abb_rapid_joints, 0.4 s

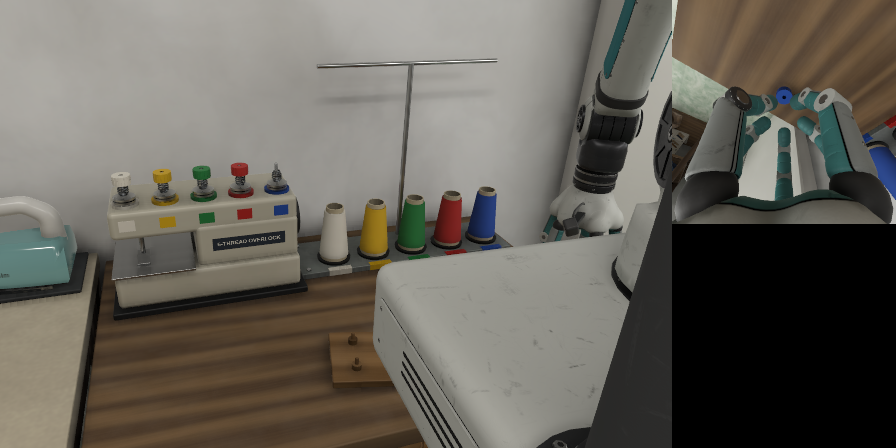R joints 32 42 111 0 27 -15, 473 -255 74, 0 0 -100, 96 -28 0, 36, tips 0 -26 146, 25 -9 146, 15 21 146, -15 21 146, -25 -8 146. Torso joints 748. Base. Camera -156 340 524, 86 -26 -44, -28 -96 2
MoveAbsJ [31.8,42.4,110.8,0.0,26.7,-15.4], vmax, fine, tool0;
g_MoveTo 36.1;
Set_thumb [0.0,-26.0,146.1];
Set_index [24.6,-8.5,146.4];
Set_middle [15.4,21.0,146.3];
Set_ring [-15.0,21.3,146.3];
Set_little [-24.6,-7.8,146.2];
Set_torso [748.3];
Set_base [0.0,0.0,0.0];

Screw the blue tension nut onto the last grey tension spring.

MoveAbsJ [31.6,43.4,110.6,0.0,26.0,-15.2], vmax, fine, tool0;
g_MoveTo 36.4;
Set_thumb [0.0,-26.4,146.0];
Set_index [25.0,-8.8,146.2];
Set_middle [15.4,21.2,146.2];
Set_ring [-15.1,21.3,146.3];
Set_little [-24.4,-7.8,146.2];
Set_base [0.1,0.0,0.0];
